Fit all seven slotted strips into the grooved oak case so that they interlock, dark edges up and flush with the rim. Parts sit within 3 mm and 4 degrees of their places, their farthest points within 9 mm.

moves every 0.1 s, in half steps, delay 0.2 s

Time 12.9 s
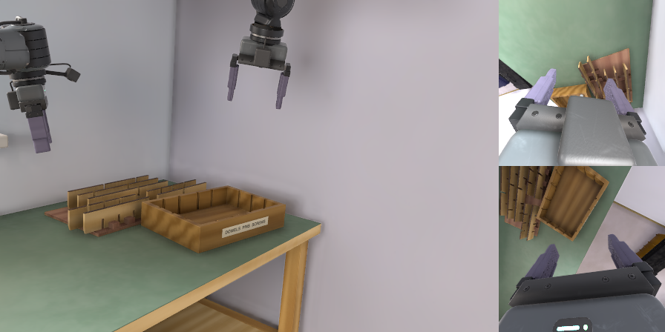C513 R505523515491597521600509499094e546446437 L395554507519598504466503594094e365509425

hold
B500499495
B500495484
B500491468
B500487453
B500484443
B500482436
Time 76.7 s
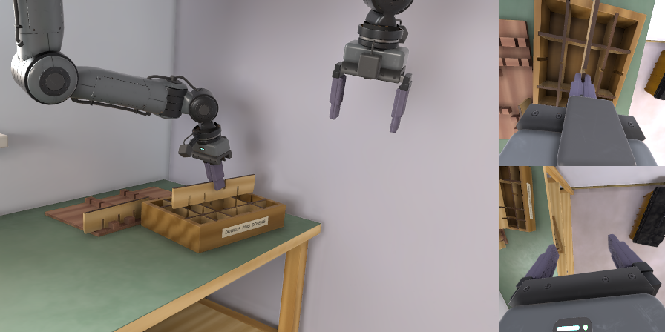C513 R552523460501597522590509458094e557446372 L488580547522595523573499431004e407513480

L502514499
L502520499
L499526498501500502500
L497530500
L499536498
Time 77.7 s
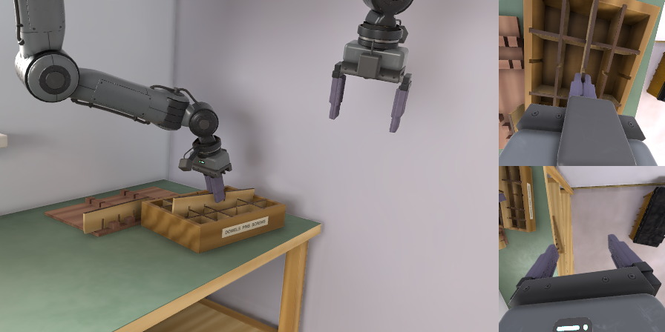C513 R552523460501597522590509458094e557446372 L488590547522595523573500431005e407512483

L495524496
L496518495
L496516495
hold
L495514496
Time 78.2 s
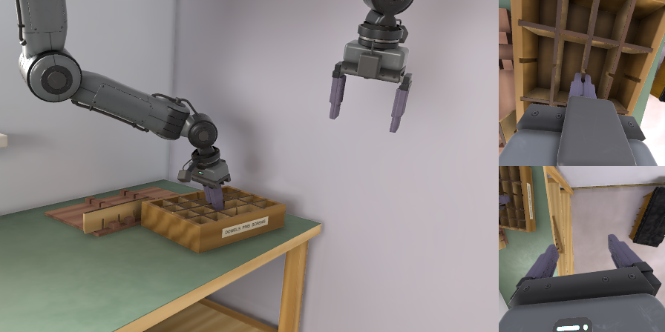C513 R552523460501597522590509458094e557446372 L488595547522595524573500431005e408512484

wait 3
L496510495498500501519
L498506497
L499504498500500500500
L500502497
hold
L501498502
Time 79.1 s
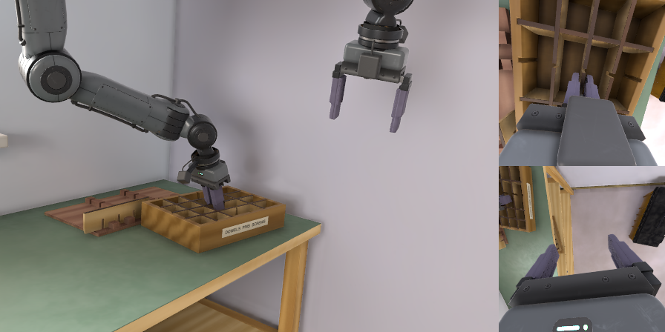C513 R552523460501597522590509458094e557446372 L488595547522595524573500431020e408512484

hold
hold
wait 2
L496486495
L493470490
L487454487
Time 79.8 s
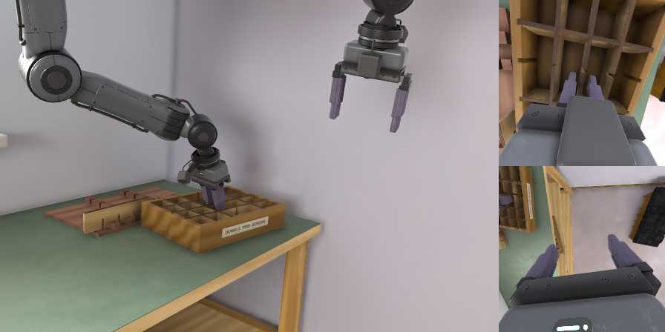C513 R552522460501597522590509458094e557446372 L488595547522595524573500431024e408512484

L483444485
L472452483
L458470482498498501500
L432488477498494501500e448498464
L408498472498494501500
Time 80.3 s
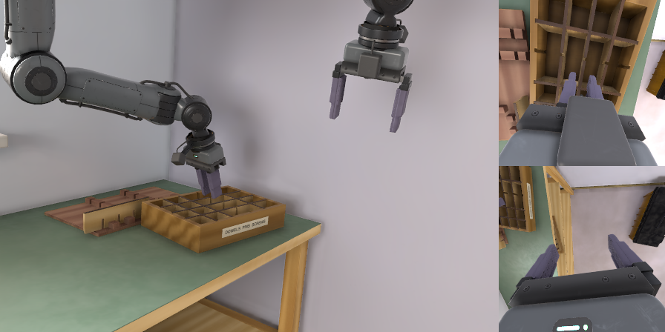C513 R552522460501597522590509458094e557446372 L484583543522595524573500431024e402513478

L392502467498494501500
L388502465498492501500
L383502466498492501500
L383502466498492501500
L386502466498492501500
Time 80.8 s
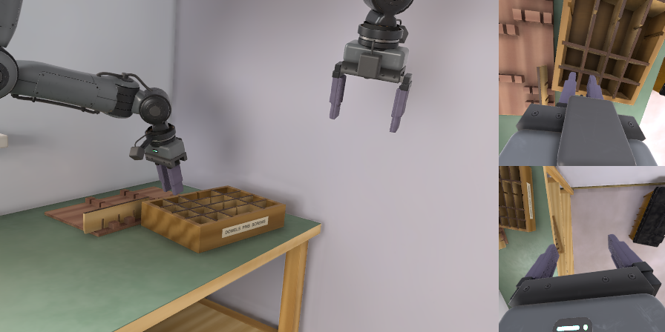C513 R552523460501597522590509458094e557446372 L458581535520595524577500436024e384511464

L395502467498492501500
L415504474498494501500
L438508482498496501500
L467512490
L488514497500498500500
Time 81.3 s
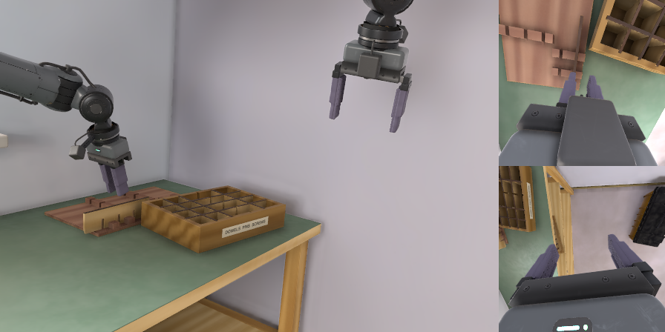C513 R552523460501597522590509458094e557446372 L429582526517596524581500442024e368503448

L499510498
L502506499
L500504500
hold
hold
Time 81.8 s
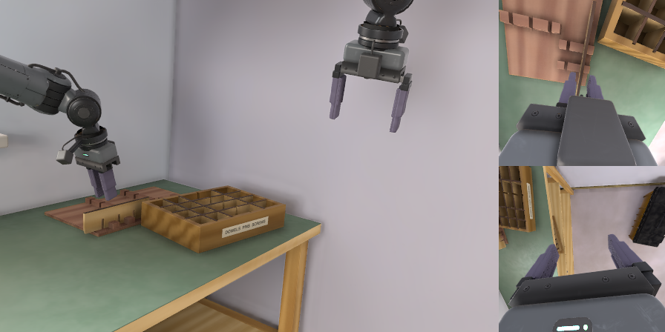C513 R552523460501597522590509458094e557446372 L424584525517596524582500443024e366501446

hold
L501506502
L504512505
L506522508
L507532510
L507538510
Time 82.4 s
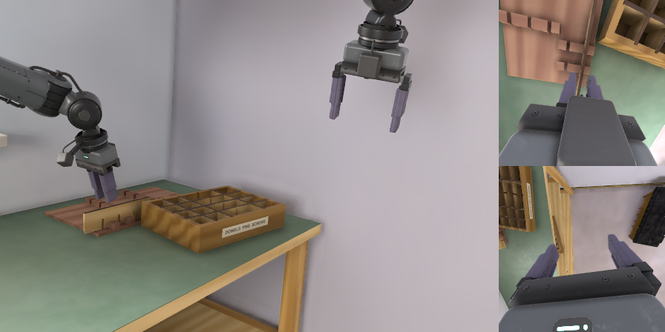C513 R552523460501597522590509458094e557446372 L424586525517596524582500443024e367502447

L507536510
L504526505
L502516503
hold
hold
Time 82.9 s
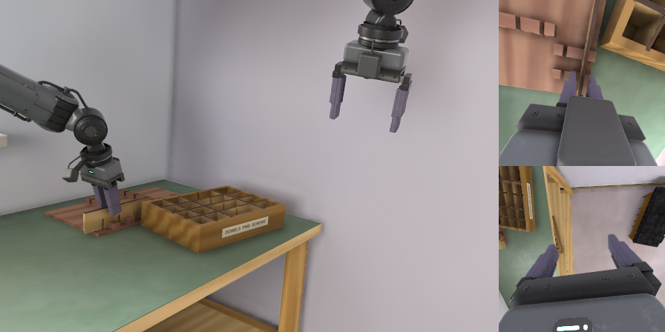C513 R552523460501597522590509458094e557446372 L426595528517596524582500443024e369504451

hold
hold
L500500500500502500476
hold
hold
hold
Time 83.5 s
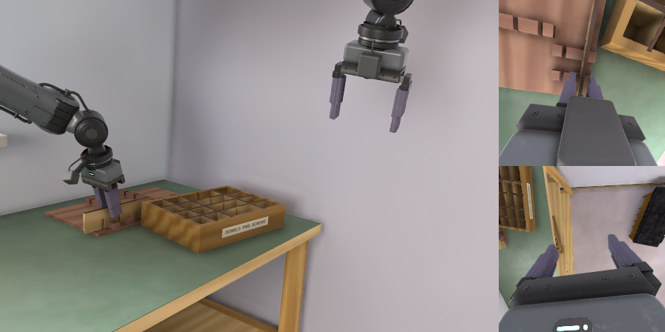C513 R552523460501597522590509458094e557446372 L426596528517596524581500442024e369504451

hold
hold
hold
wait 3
L500490500
L500478500
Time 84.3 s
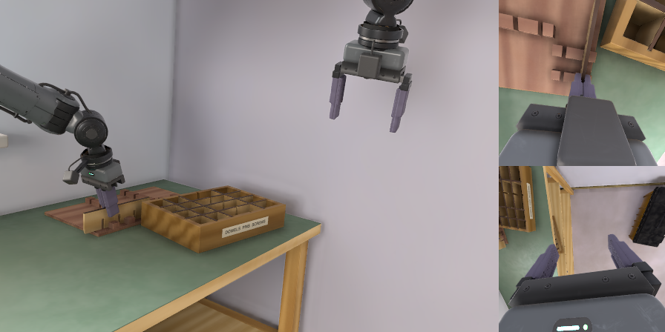C513 R552523460501597522590509458094e557446372 L426596528517596524581500442004e369504451

L499460498
L500444500
L500436500
L501438502
L510456503500496500500
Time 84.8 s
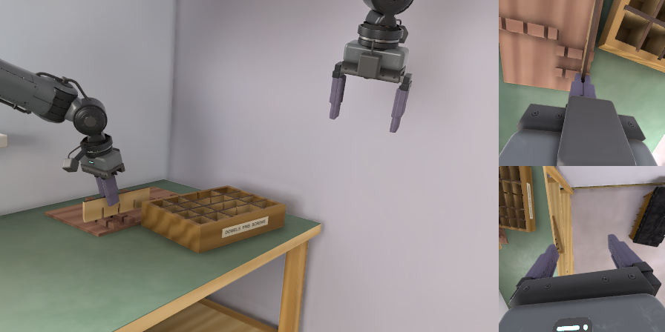C513 R552523460501597522590509458094e557446372 L426589528517596524581500442004e368503449

L523474507500488500500
L547488515500472500500e533520510
L570496522500458500500e543524523
L592500528500448500500e546526543
L604500531500438500500e547524575
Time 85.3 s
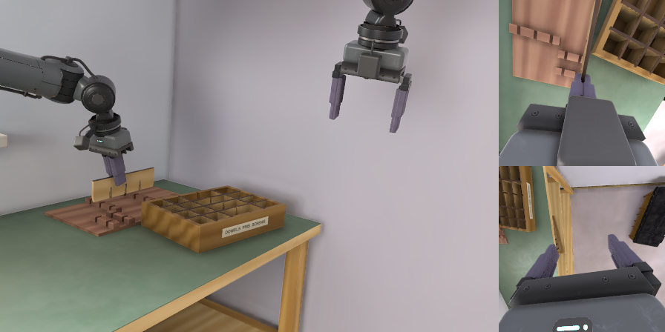C513 R552523460501597522590509458094e557446372 L430577529515596525586500448004e373506448

L610498532500434500500
L611498534500434500500
L611500531500434500500
L611498531503434500500
L609498530503434500500
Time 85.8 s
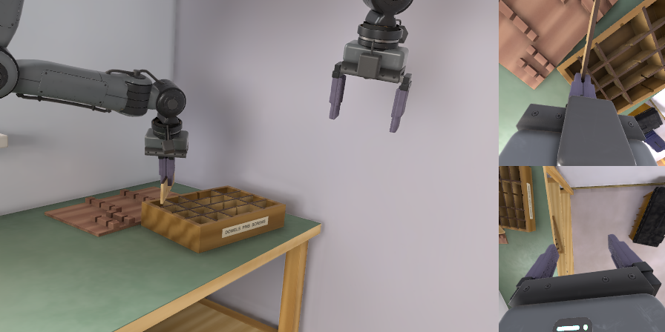C513 R552523460501597522590509458094e557446372 L460577538498596528600500508004e389512469

L605498528500438500500
L591498521499448498500
L571500517502460499500
L541506511502474499500
L522508506499488498500
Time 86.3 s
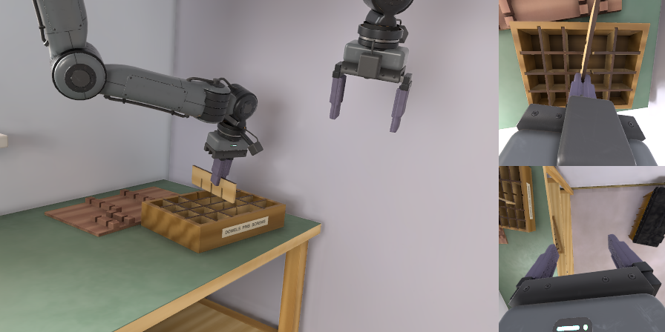C513 R552522460501597522590509458094e557446372 L489577546481596522578500563004e423510488

L508512501500496500500
L503514500
L500510500
L499506498
L500504500
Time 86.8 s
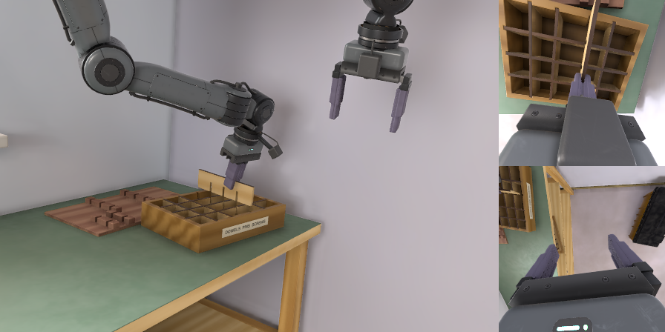C513 R552523460501597522590509458094e557446372 L495579548479596520569500573004e433507490

hold
hold
hold
L500502500499500498500
L499504498
L499512498
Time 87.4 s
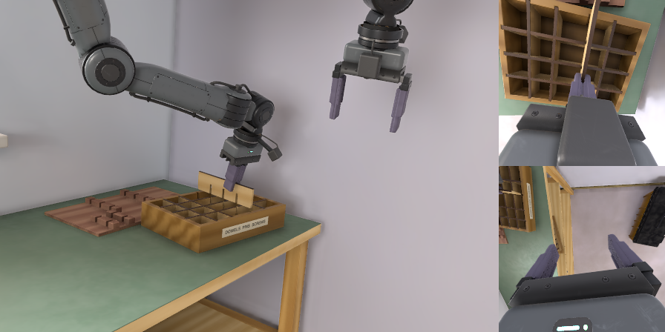C513 R552523460501597522590509458094e557446372 L495580548479596520569500572004e433507490

L499522498500498500500
L500526500
L499528498
L498534497
L499536498
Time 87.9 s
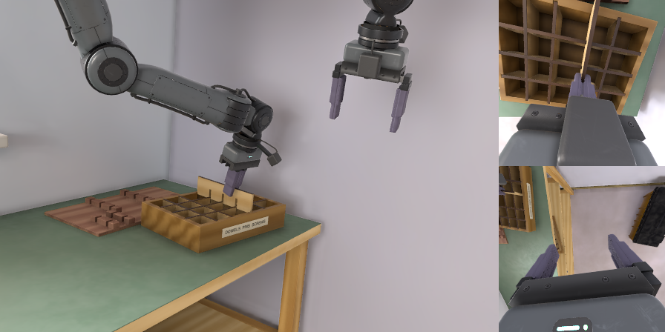C513 R552522460501597522590509458094e557446372 L495584547479596519568500573004e434507489

L499534498
L499532498
L499530498
L498526497499500498500
L498520497
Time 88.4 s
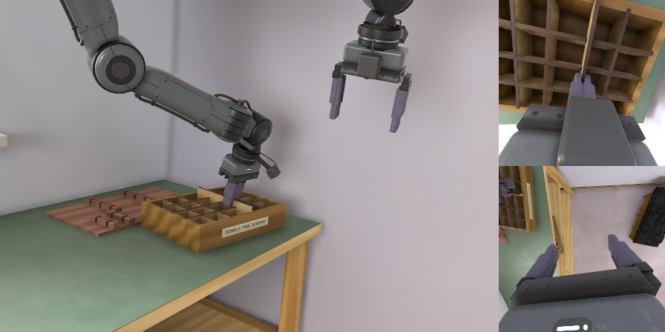C513 R552523460501597522590509458094e557446372 L495591547479596520568500573005e438506489

L498516497
L498512497
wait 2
L498506497499500498519
L499504498
L502502499
L502500499
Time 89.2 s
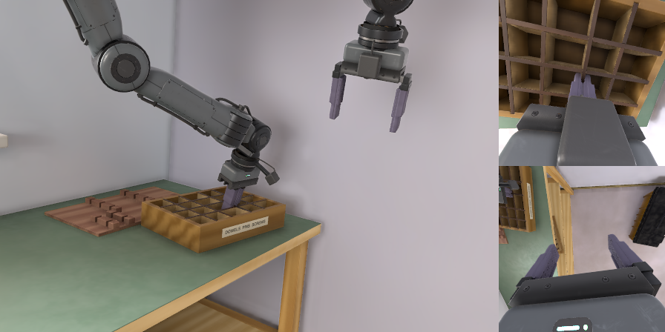C513 R552523460501597522590509458094e557446372 L495595547479596520569500573004e440506489

hold
hold
hold
hold
hold
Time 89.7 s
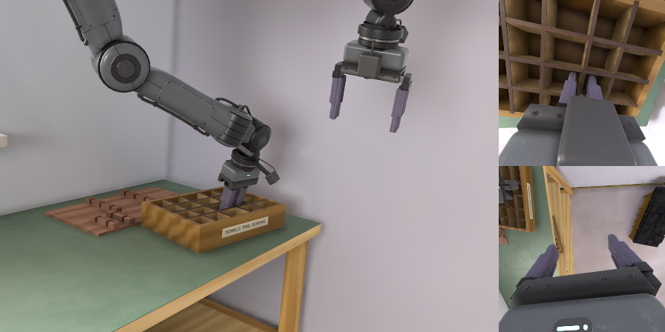C513 R552523460501597522590509458094e557446372 L495595547480596519568500573023e440506489

L503484498
L506468495
L510452493
L508442491
L488448501502500496500
L461460515501500492500
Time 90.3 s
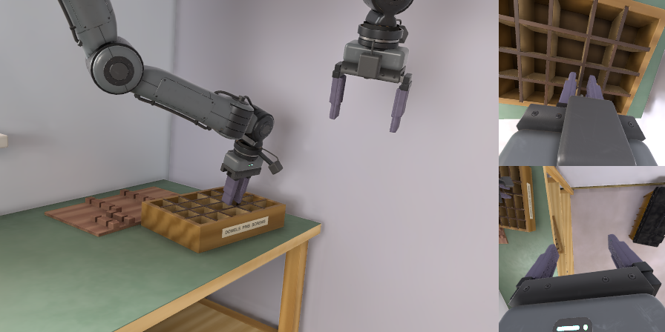C513 R552523460501597522590509458094e557446372 L497587546480596520569499573023e437507488

L432468529500502487500
L418468540501502482500
L408466545503502480500
L408466545504502482500
L413470541502502483500
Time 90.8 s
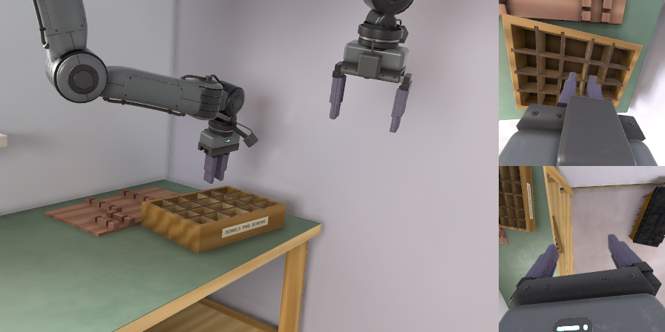C513 R552523460501597522590509458094e557446372 L482576553492598521569490572023e420512484

L423474538502502486500
L447482526503500490500
L473490513501500494500
L491496504
hold
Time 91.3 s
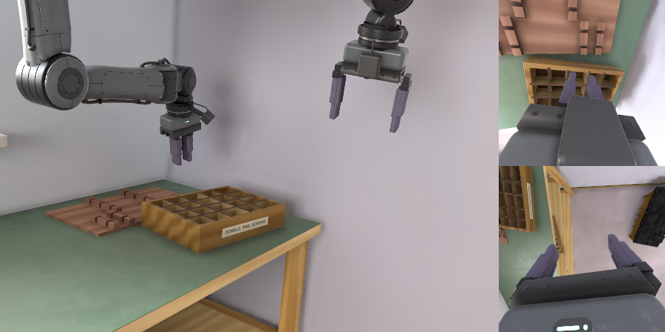C513 R552523460501597522590509458094e557446372 L462568562506597523568479570023e415515471

hold
hold
hold
hold
hold
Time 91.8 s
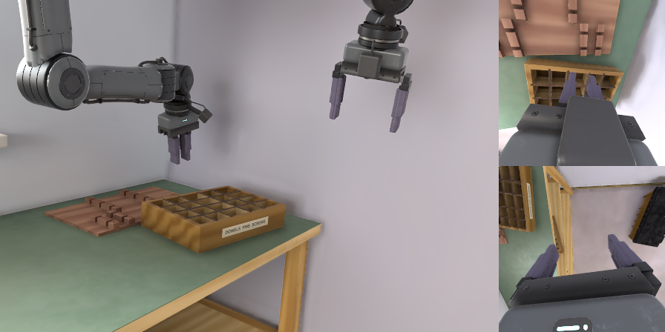C513 R552523460501597522590509458094e557446372 L462568562506597523568479570023e415515470

hold
hold
hold
hold
hold
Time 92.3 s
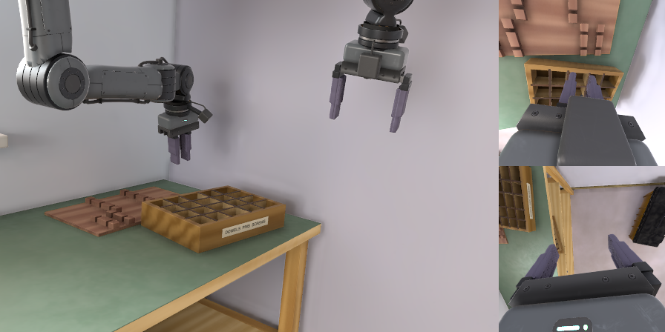C513 R552523460501597522590509458094e557446372 L462568562506597523568479570023e415515470

done
